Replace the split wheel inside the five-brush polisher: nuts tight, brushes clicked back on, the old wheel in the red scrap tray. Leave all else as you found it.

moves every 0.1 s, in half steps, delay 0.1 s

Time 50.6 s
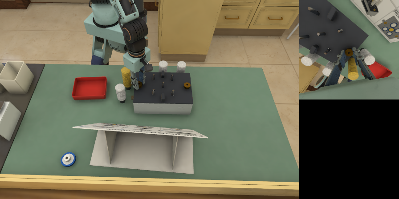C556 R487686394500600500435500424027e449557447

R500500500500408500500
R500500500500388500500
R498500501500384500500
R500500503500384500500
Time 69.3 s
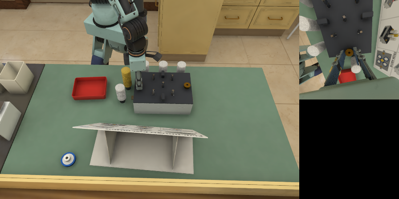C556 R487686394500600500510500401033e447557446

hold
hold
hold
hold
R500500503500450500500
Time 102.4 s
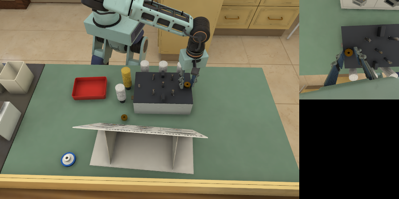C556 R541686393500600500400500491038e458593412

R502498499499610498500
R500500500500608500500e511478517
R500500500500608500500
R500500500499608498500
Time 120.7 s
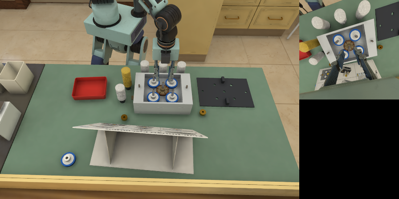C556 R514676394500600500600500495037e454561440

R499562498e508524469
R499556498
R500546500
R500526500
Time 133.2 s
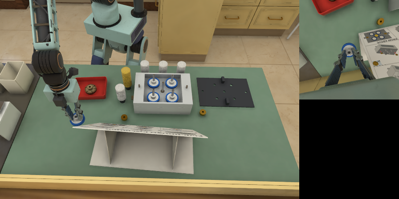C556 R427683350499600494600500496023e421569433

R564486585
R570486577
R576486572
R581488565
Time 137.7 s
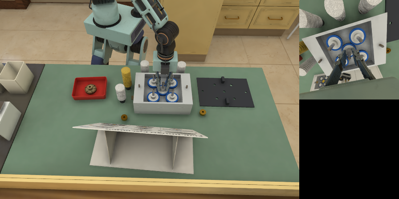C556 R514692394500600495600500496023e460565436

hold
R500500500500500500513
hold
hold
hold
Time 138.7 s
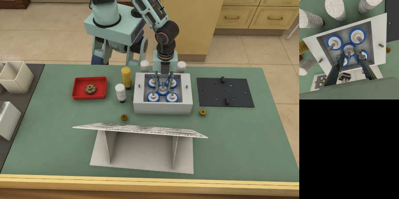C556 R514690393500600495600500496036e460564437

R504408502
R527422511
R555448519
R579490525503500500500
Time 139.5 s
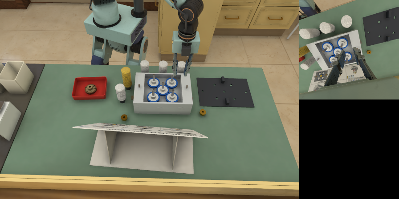C556 R535674400499600496600501496032e467564441

R590538529
R591538530
R593538529500500497500
R591538528502500499500
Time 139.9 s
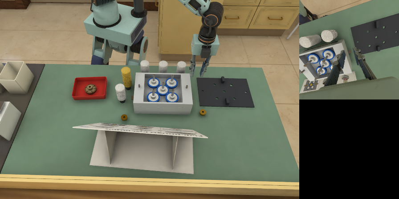C556 R555683407499600497600501496032e482574438

R591538528502500499500e564562493
R591538530
R591540530500498497500
R587538529
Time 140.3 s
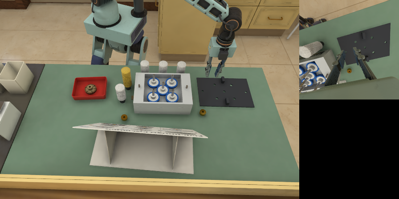C556 R576691413499600499600501496032e498588437

R580536524502500499500
R554532514
R525528508500500497500
R507514502
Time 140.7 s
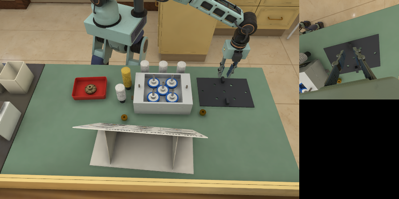C556 R591698419499600500600501497032e511603441

R502504499
hold
hold
hold
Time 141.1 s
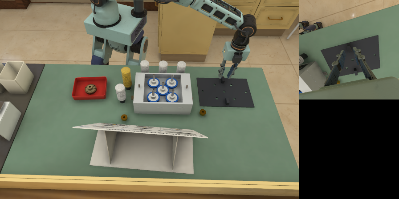C556 R593701419500600500600500497032e512604441

hold
R500518500
R500534500
R500538500
R500530500
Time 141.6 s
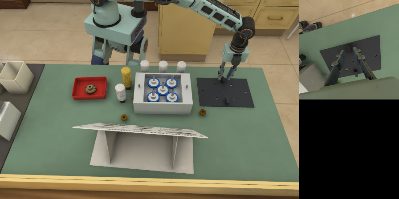C556 R593705419500600500600500497032e512606440

R500520500
R500512500
R500504500
R500500500500502500500
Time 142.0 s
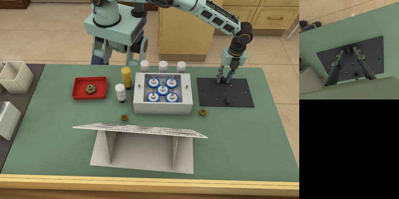C556 R593710419500600500600500497032e513608440

R500500500500502500468
hold
hold
hold
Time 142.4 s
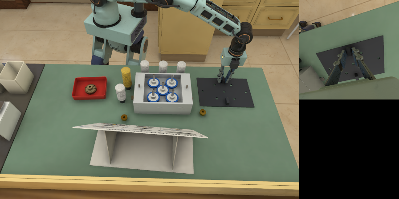C556 R593710419500600500600500496018e513608440

hold
hold
hold
hold
R500488500
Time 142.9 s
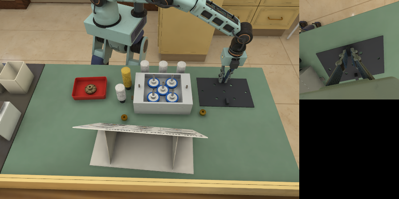C556 R593710419500600500600500496013e513608440

R500470500
R500436500
R500406500
R497392500
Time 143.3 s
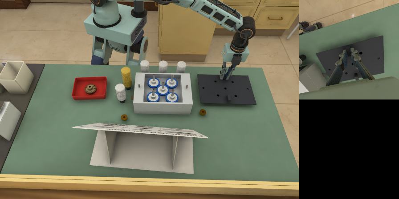C556 R593701419500600500600500496013e512605440

R490394501
R463412497
R434434493e436424489
R412458488
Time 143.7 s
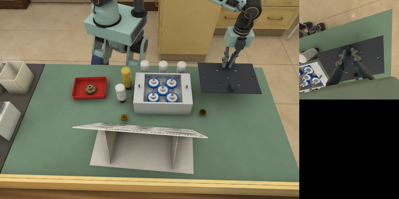C556 R587680419500600500600500496013e506592442

R400476487
R396484488
R397484487
R399484489
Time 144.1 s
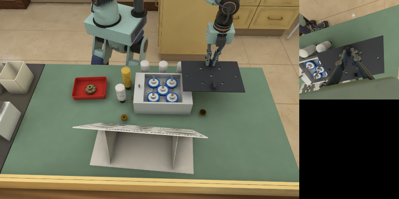C556 R565675416501600500600499496013e488575440

R397484487
R399484489
R399484489
R399484489
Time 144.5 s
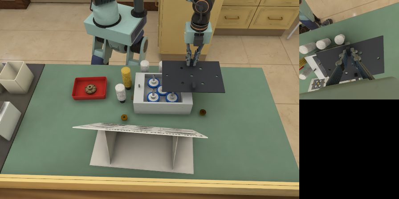C556 R543672413501600500600499496013e472563444

R396484488e436466530
R399490489498498501500
R409500488
R441516492500500503500
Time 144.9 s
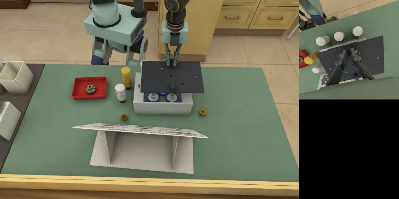C556 R521670410501600500600499497013e458555451

R475528495
R496524498
R500510500
R500502500
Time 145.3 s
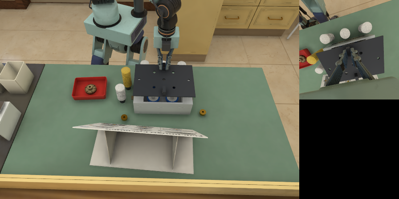C556 R515674409500600501600500497013e455555451

hold
R500500500
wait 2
R499500498497500500500
R497502500
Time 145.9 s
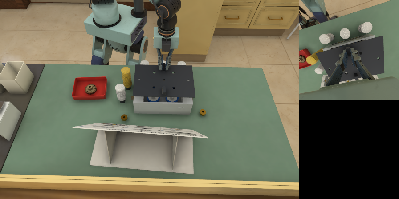C556 R515675410500600500600500497013e455555451

R496504501
R497506500
R500510500
R501510502
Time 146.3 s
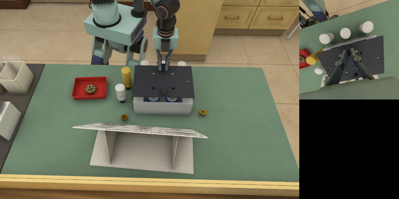C556 R514676409500600500600500497013e455555451

R501510502
R500508500
R500510500
R500510500
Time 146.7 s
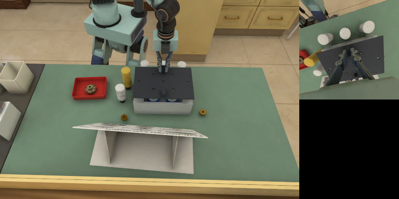C556 R515679410500600500600500496013e456556450

R500508500
R500508500
R500510500
R500510500
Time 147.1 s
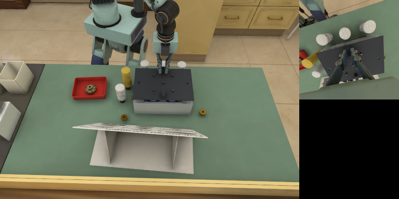C556 R515681410500600500600500497013e457557448

R500508500
R500508500
R500510500
R500510500
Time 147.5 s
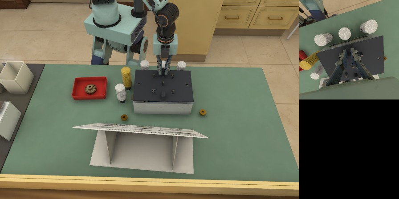C556 R515683410500600500600500497013e457558447

R500508500
R500508500
R500510500
R500510500
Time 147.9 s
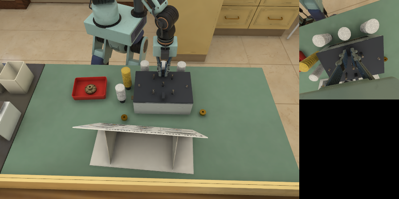C556 R515686410500600500600500497013e458558446

R500506500
hold
hold
R500498500
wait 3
R500500500500500500519
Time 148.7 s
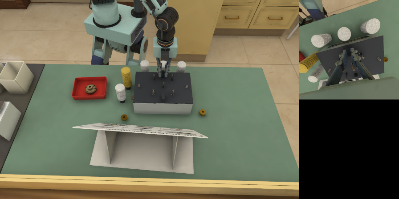C556 R515687410500600500600500497013e459559445

hold
hold
hold
hold
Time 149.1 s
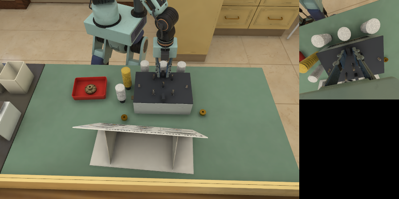C556 R515687410500600500600500497032e459559445

hold
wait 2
R500474500
R500446500500500500512
R503422497
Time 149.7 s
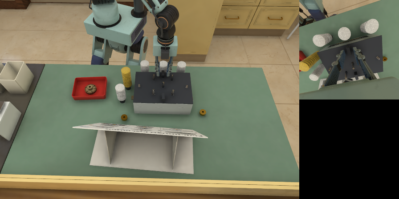C556 R515683409500600500600500497032e458558446

R511416491
R535440470
R561476451
R573508441
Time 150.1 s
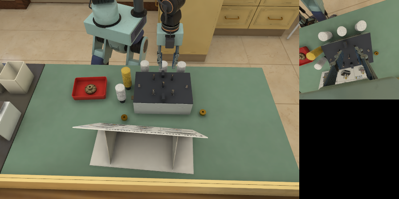C556 R520669405500600499600500497044e456555451

R576522438
R575526437
R578528437
R576530438
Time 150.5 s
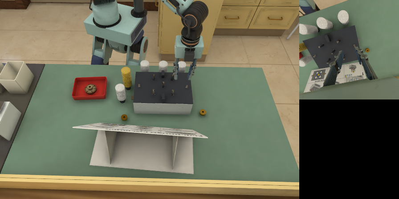C556 R537673392499600501600501497044e467567437

R576530438
R575530437
R570536441
R558556451
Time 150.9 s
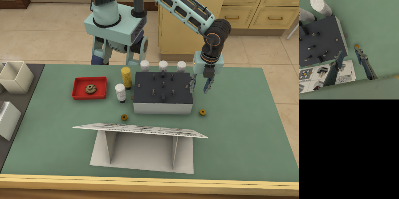C556 R553679378499600501600501497044e481584427

R544578465
R524588482
R508590491e509546482
R500570497
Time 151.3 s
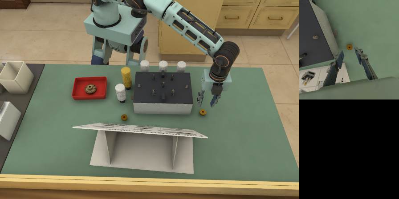C556 R561696372499600501600501497044e492602422

R500544500
R501520502
hold
hold
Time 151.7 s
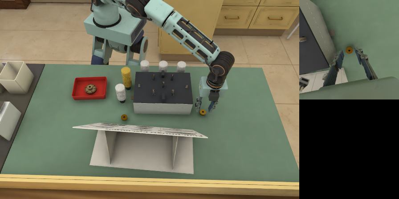C556 R561704372500600500600500497044e493606420

hold
R500514500
R500526500
R500528500
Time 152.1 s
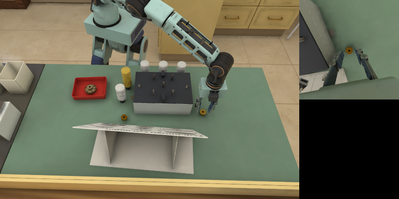C556 R561705372500600500600500497044e493607420

R501522502
R501516502
R500510500
hold
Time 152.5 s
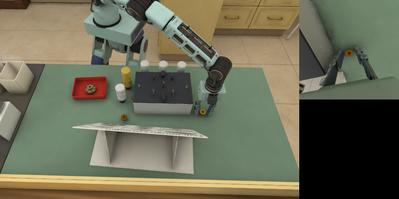C556 R561711372500600500600500497044e493609420

hold
R500500500500500500471
hold
hold
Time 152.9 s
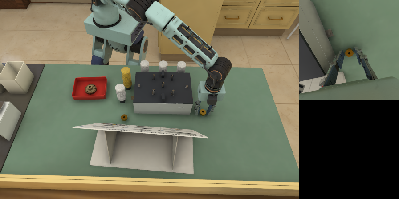C556 R561711372500600500600500497042e493610420

hold
hold
hold
hold
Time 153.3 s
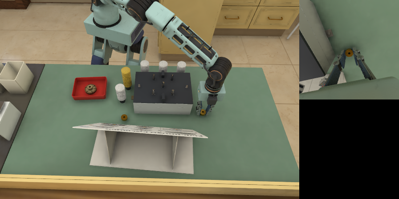C556 R561711372500600500600500497027e493610420

hold
R501490504500488500500
R501480510500470500500
R498466520500436500500
R493458529500406500500
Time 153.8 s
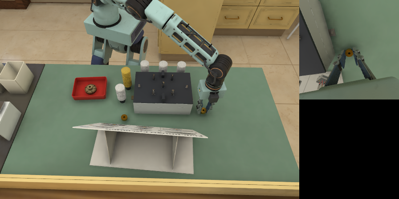C556 R561708374500600500599500514027e493608420

R492454533501394502500
R492454533501392502500e469470495
R489454533501390502500e464470494
R485454531501390502500e465470496
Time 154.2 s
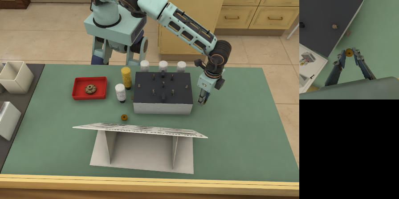C556 R559698381501600500558500581027e486599420

R483456530501390502500e461472497
R479456528501392502500e461476494
R477456525501390502500e461476497
R473454523501390502500e458480494
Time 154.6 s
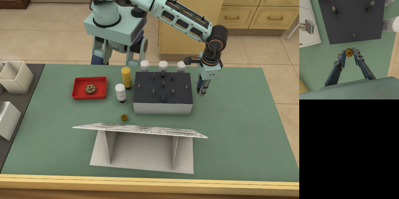C556 R555688387500600500478500598027e478592419

R471456519501392502500
R468456514501390502500
R466454513501390502500
R467460510501390502500e455494491
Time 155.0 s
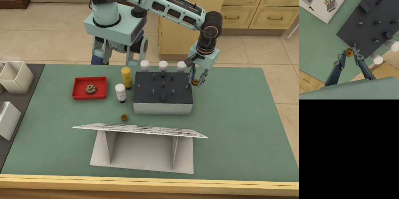C556 R548678391500600500412500548027e468588417

R467484507501396502500e459508485
R470510505501406502500e465516483
R483530501501442502500
R496538501500480500500
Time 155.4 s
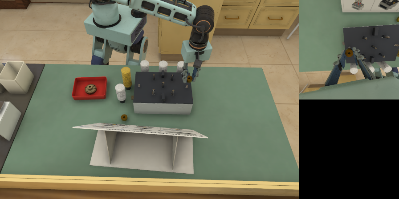C556 R542676393500600500403500478027e459588415

R501530502
R500510500500500500500
R499502498
R499502498
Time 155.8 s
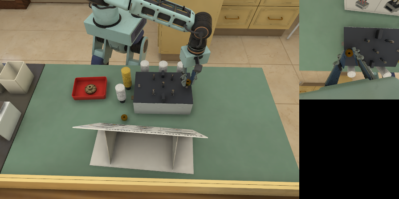C556 R542681393500600500404500473027e458591413

R500502500
hold
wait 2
R500504500
R500510500
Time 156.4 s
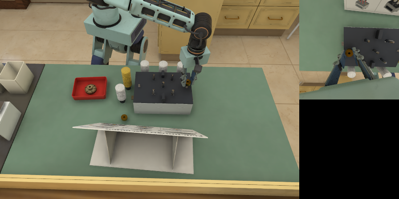C556 R541681393500600500404500474027e458591413

R500512500
R500510500499500498500
R500510500
R500510500
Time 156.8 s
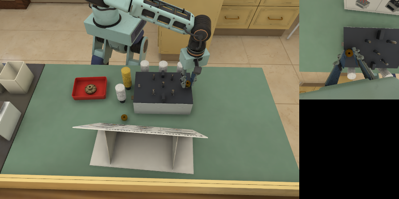C556 R542683393500600500404500474027e458592413

R500510500
R500508500
R500504500
hold
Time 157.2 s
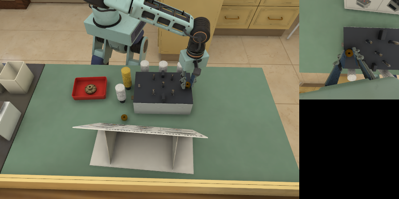C556 R542685393500600500404500474027e459592412

hold
R500504500500548500500
R500504500500596500500e509480514
R500504500500612500500
R500504500500614500500
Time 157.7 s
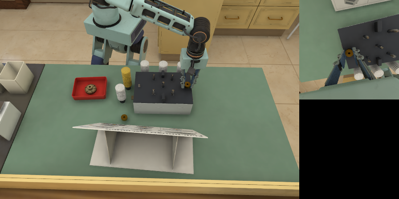C556 R542686393500600500400500509027e460590414

R500504500500616500500
R502504499500614500500e514478520
R503502500499614498500
R503502500499614498500
